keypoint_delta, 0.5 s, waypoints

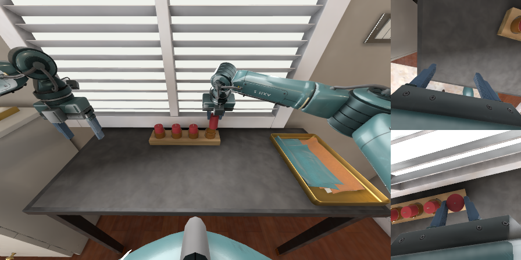R 82 297 474, 1 90 44, 100 0 -1, 38. L -357 270 320, 1 100 1, 100 -1 -1, 90. Base. Head 0 38. Camera 435, 0 62 79, 100 0 0

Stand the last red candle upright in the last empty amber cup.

R490511499505500500496500501 L500500500 B500500500 E499500
